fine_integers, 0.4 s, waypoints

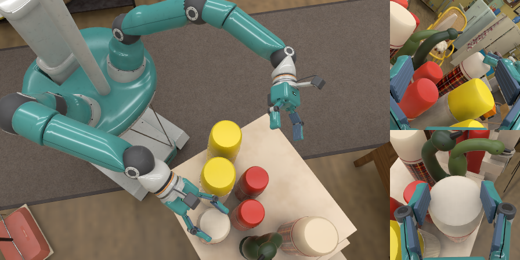R 702 -194 357, 87 1 -50, 2 -100 0, 62. L 734 92 370, 53 -85 0, -61 -38 69, 96. Camera 704 -261 1094, -22 29 -93, 81 58 -1
70229,-19437,35702,-27113,-249,-15751,6219,73354,9197,37043,16636,-2080,10579,9600

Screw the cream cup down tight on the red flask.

70367,-19472,36433,-26892,-845,-15521,6726,73496,9185,36940,16645,-2070,10571,9600
